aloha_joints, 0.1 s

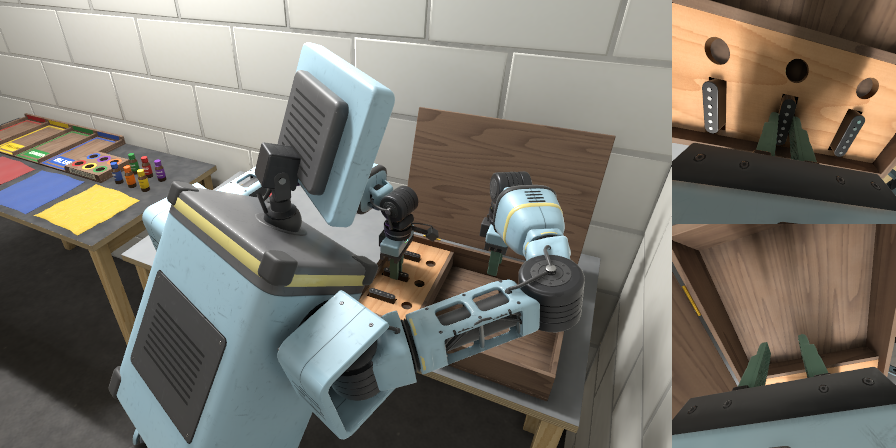R joints 135 34 -97 83 101 -92 -61, 584 -200 157, 0 1 -100, -94 -34 -1, 40. L joints 127 15 -96 98 -85 84 13, 471 9 74, 0 0 -100, -94 -34 0, 17. Torso joints 349. Base. Camera -277 -628 891, 54 63 -56, 74 -67 -3
[2.215, 0.259, -1.681, 1.712, -1.490, 1.472, 0.222, 0.16, 2.356, 0.594, -1.689, 1.455, 1.769, -1.605, -1.066, 0.36, 0.349, 0.000, 0.000, 0.000]

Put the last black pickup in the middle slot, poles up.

[2.215, 0.259, -1.681, 1.712, -1.490, 1.473, 0.222, 0.34, 2.356, 0.593, -1.689, 1.455, 1.769, -1.605, -1.066, 0.36, 0.349, 0.000, 0.000, 0.000]
